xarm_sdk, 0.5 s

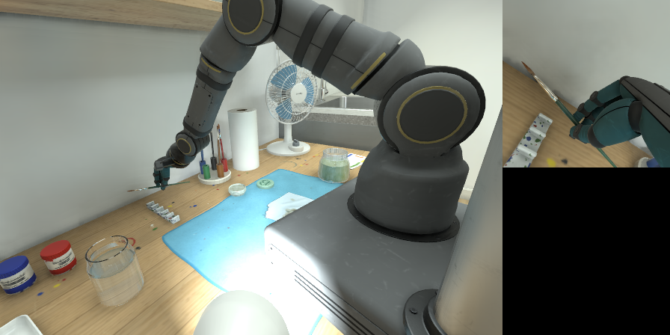R 604 221 831, 21 21 -95, 97 10 24, 2, tips 13 32 105, 20 47 105, 6 45 106. Base. Camera -58 366 1128, 75 -54 -39, -60 -80 -6
arm.set_servo_cartesian([604.1, 221.2, 831.0, 165.9, -10.6, 98.3])
arm.set_gripper_position(18)
arm.move_thumb(13.0, 31.9, 104.7)
arm.move_index(20.0, 47.2, 105.4)
arm.move_middle(5.6, 45.2, 105.7)
base.move(0.0, 0.0, 0.0)

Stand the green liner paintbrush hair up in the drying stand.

arm.set_servo_cartesian([621.2, 218.5, 841.8, 151.5, -23.2, 89.0])
arm.set_gripper_position(3)
arm.move_thumb(13.0, 35.3, 103.0)
arm.move_index(19.3, 45.2, 104.4)
arm.move_middle(4.8, 43.8, 105.3)
base.move(0.1, 0.0, 0.0)
